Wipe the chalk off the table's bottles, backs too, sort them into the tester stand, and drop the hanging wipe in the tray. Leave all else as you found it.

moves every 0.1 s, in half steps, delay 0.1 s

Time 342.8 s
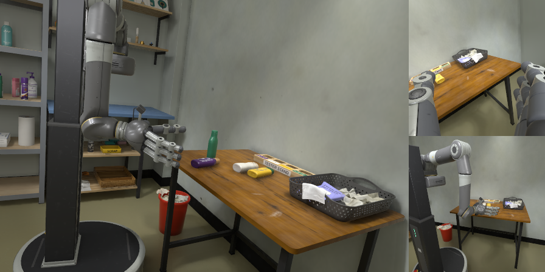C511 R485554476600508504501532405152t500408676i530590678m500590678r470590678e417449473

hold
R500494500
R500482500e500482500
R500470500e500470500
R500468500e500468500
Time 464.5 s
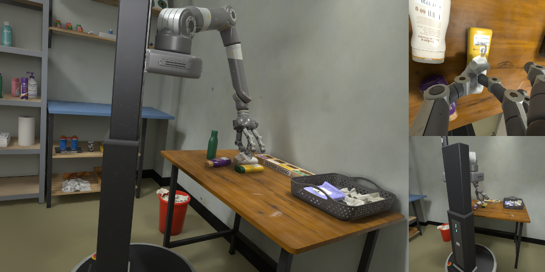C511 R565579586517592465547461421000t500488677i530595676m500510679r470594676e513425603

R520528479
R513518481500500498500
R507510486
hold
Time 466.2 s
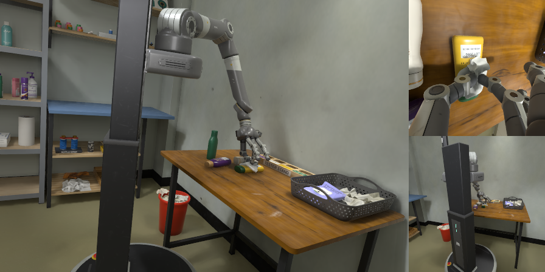C511 R571589580522589460543455422000t500488676i530595677m500511679r470594676e514438605

R555504540
R552502532
R508504505
R461504479
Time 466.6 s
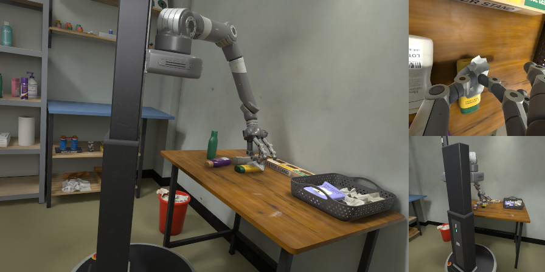C511 R581589587522589460543455422000t500488676i530595677m500511679r470594676e519441603

R436504465
R442504468
R488504493
R537504521
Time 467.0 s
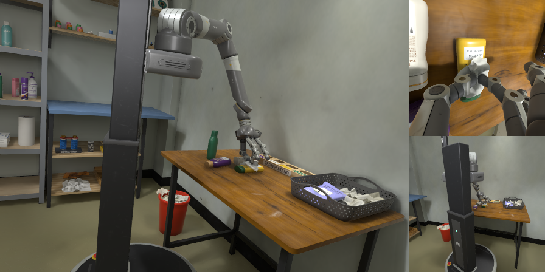C511 R571589581522589460543455422000t500488676i530595677m500511679r470594676e513438606

R562504533
R556502530
R510504505
R461504479e485488507
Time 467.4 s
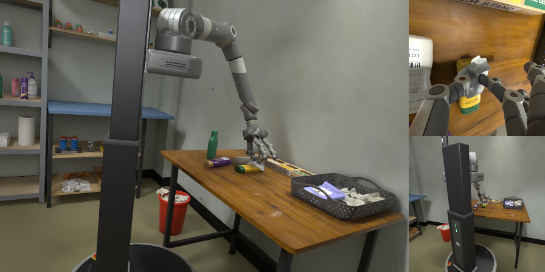C511 R582589587522589460543455422000t500488676i530595677m500511679r470594676e518441604

R440504468e475484512
R446504470e475488512
R470496478
R493490485
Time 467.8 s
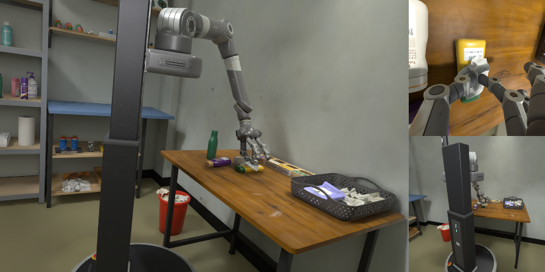C511 R571589581522589460543455422000t500488676i530595677m500511679r470594676e514438606

R507498484
R513508483
R530510498
R547504519
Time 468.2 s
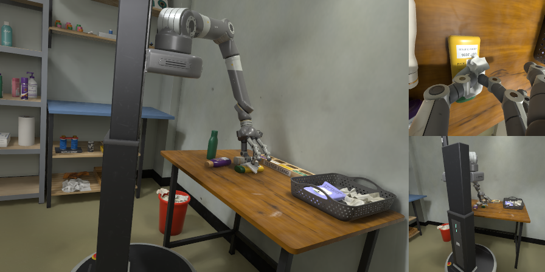C511 R573589578522589460543455422000t500488676i530595677m500511679r470594676e515438605

R558504530
R554504530
R510504505
R461506479500500500500
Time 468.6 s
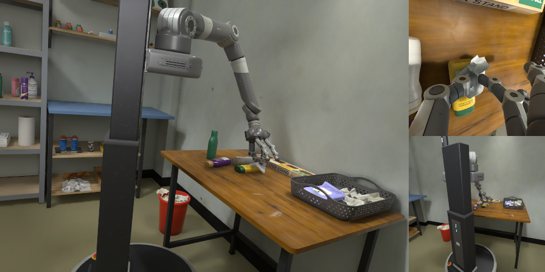C511 R584589584522589460543455422000t500488676i530595677m500511679r470594676e521441602

R436506465
R440506468
R487504491
R537504521
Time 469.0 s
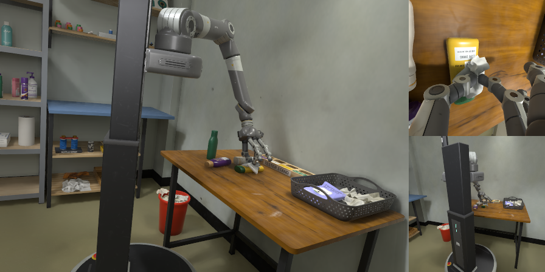C511 R573589578522589460543455422000t500488676i530595677m500511679r470594676e516438605

R562504535
R556504532
R510504505
R461506479e485490507
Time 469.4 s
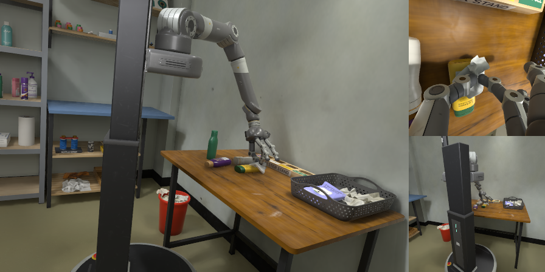C511 R584589584521589460543455422000t500488676i530595677m500511679r470594676e520441602

R440506468e475484512
R444506470e473490514
R467504482e483496509
R486504493e494500504
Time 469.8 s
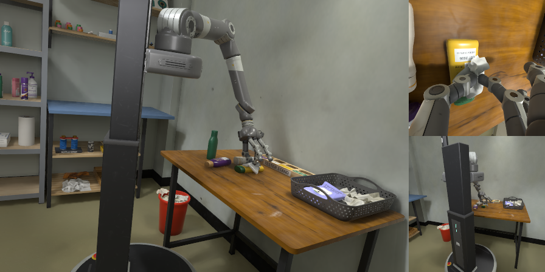C511 R573589578522589460543455422000t500488676i530595677m500511679r470594676e516438604

Re502504500
hold
hold
R498494504
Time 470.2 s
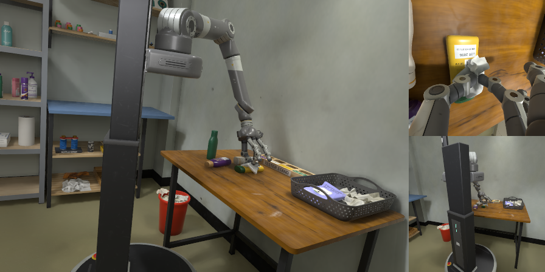C511 R573589577522589460543455422000t500488676i530595677m500511679r470594676e515438605

R495480512
R494466530500502500500
R491456545498504500500
R487450569498504500500
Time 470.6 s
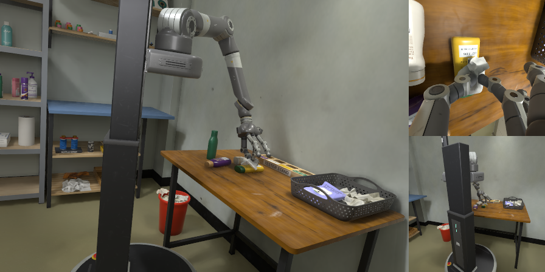C511 R572583582521589460542455421000t500488676i530595677m500511679r470594676e514434605

R484452585500506502500
R483462597500508502500
R483478601500510500500
R483498595500510500500e485528513
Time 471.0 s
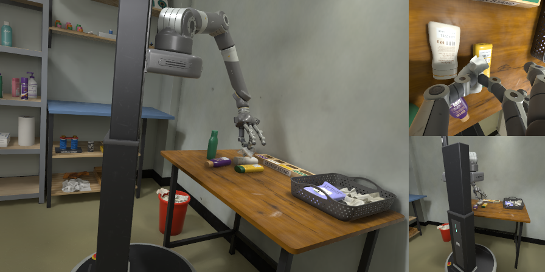C511 R568574601519589459538455419000t500488676i530595677m500511679r470594676e507429607

R488512579500510500500e499540510
R496526552500508500500
R502534524500506500500
R506536498
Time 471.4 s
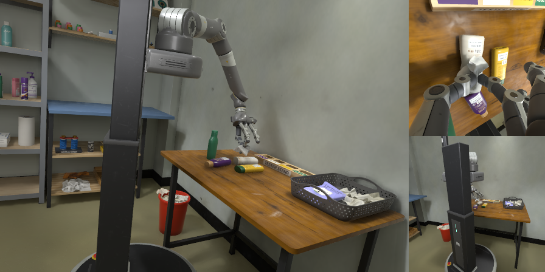C511 R566577617516589457532454417000t500488676i530595677m500511679r470594676e506437609

R509530485
R509520481
R505512482
R503506490
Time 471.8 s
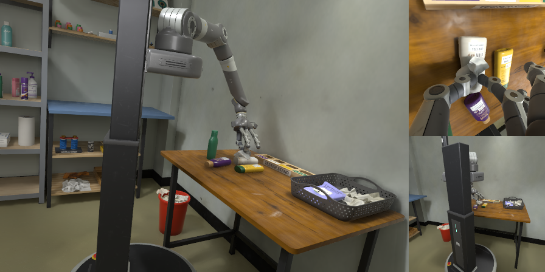C511 R568583614516589457531454417000t500488676i530595677m500511679r470594676e508443609

hold
hold
R503508488
R506514478
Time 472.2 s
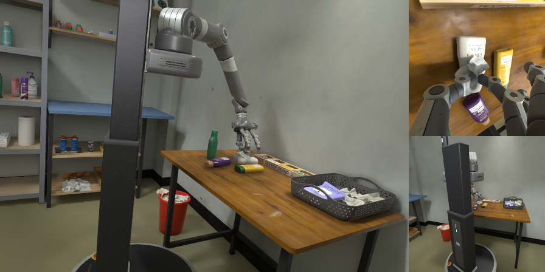C511 R568584613516589457532454417000t500488676i530595677m500511679r470594676e508443609

R505516480
R503510492
R500506498
hold
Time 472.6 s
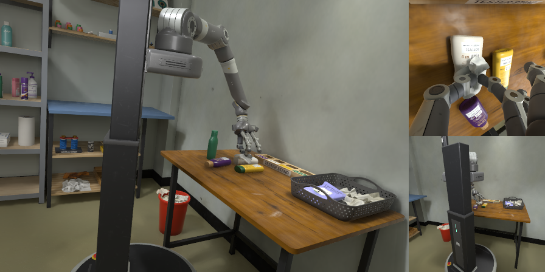C511 R569587610516589457531454417000t500488676i530595677m500511679r470594676e509445609

hold
R521502514
R544502527
R558502528
R555502522
